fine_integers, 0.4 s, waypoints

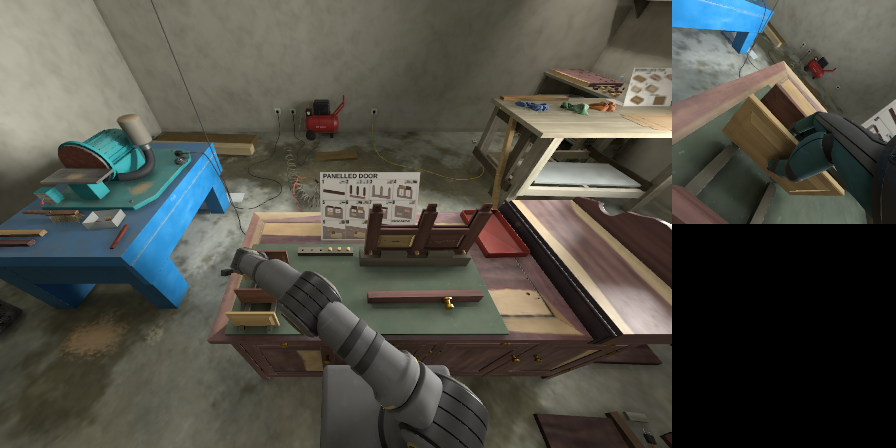R 497 423 87, -6 1 -100, 100 2 -6, 11, tips 13 27 104, 19 51 102, 4 51 102. Base. Head 0 45. Camera 21 160 806, 71 0 -71, 0 -100 0
49680,42345,8670,-21701,-22041,500,1097,1259,2704,10423,1879,5059,10246,374,5062,10184,0,0,0,9,7860

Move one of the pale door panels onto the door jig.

49684,42319,7540,-21703,-22040,579,0,1377,4265,9899,1805,4363,9996,393,4468,9938,11,-6,4,9,7860
